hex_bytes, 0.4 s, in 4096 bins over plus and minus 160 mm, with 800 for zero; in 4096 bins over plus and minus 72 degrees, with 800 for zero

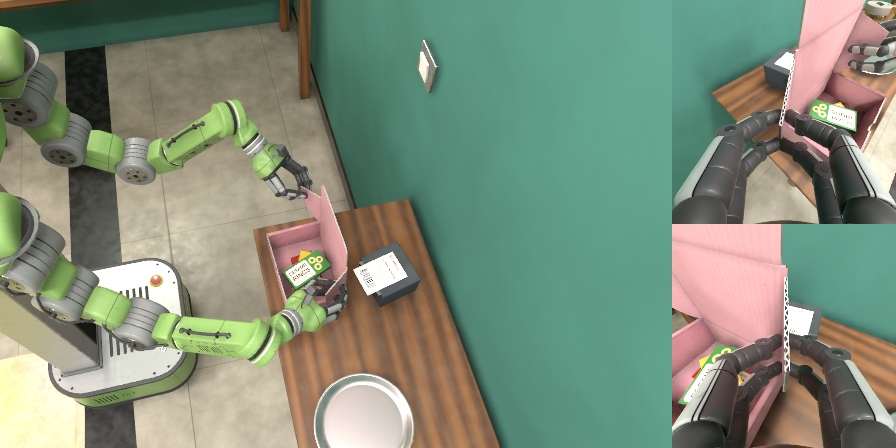R 61 1184 466, 64 46 62, 72 -8 -69, 0, tips 18 -7 145, 18 7 145, -18 5 145, -18 -8 146. L -27 1162 716, 69 58 -44, -54 0 -84, 0, tips 19 6 145, 18 -7 146, -18 -9 145, -18 0 144. Base. Camera 2104, 4 88 48, 100 -5 0

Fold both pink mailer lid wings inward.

80474D8126807EE95EFEE80080080080080080080080080080080080083994A8558E87FC75CFFF8028198188007F880D800800800800800800800800800
